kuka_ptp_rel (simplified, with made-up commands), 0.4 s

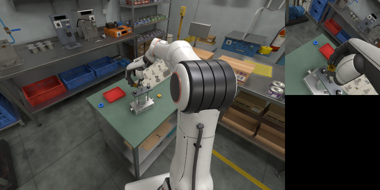R joints 8 16 92 19 63 -87, 670 41 243, 0 0 -100, 70 71 0, 22, tips 21 44 176, 34 86 177, 8 89 178, -15 60 80, -31 59 72. Torso joints 520. Base. Head -13 42. Camera 23 138 743, 72 -16 -67, -22 -98 0

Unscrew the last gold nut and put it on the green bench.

PTP_REL {A1 6.36, A2 5.03, A3 -6.16, A4 -0.21, A5 0.92, A6 0.38}
GRIP(7.4)
